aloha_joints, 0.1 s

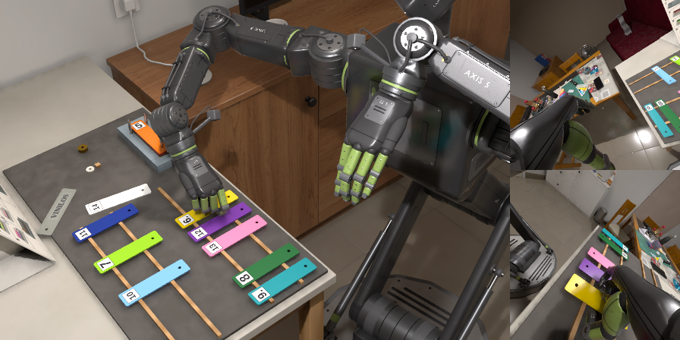R joints 80 85 -92 112 117 -59 -64, 353 -317 853, -1 -1 -100, 19 98 -1, 27, tips 16 18 107, 16 76 108, 6 43 74, -10 40 66, -21 39 60. L joints 131 36 -78 115 99 -101 80, 366 92 1191, 0 0 -100, -100 0 0, 96, tips 15 12 123, 21 -106 124, 4 -106 125, -13 -107 122, -28 -104 102. Torso joints 361. Base. Camera 1088 570 1945, -53 -54 -65, -67 74 -6
[2.282, 0.620, -1.370, 1.999, 1.722, -1.766, 1.400, 1.00, 0.015, 0.012, 0.123, 0.021, -0.106, 0.124, 0.004, -0.106, 0.125, -0.013, -0.107, 0.122, -0.028, -0.104, 0.102, 1.388, 1.489, -1.611, 1.959, 2.047, -1.028, -1.120, 0.28, 0.016, 0.018, 0.107, 0.016, 0.076, 0.108, 0.006, 0.043, 0.074, -0.010, 0.040, 0.066, -0.021, 0.039, 0.060, 0.361, 0.000, 0.000, 0.000]

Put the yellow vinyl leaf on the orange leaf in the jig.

[2.283, 0.619, -1.370, 1.999, 1.722, -1.766, 1.401, 1.00, 0.015, 0.012, 0.123, 0.021, -0.106, 0.124, 0.004, -0.106, 0.125, -0.013, -0.107, 0.122, -0.028, -0.104, 0.102, 1.386, 1.490, -1.612, 1.959, 2.047, -1.026, -1.123, 0.28, 0.016, 0.018, 0.106, 0.016, 0.077, 0.107, 0.006, 0.044, 0.075, -0.009, 0.040, 0.066, -0.021, 0.039, 0.060, 0.361, 0.000, 0.000, 0.000]
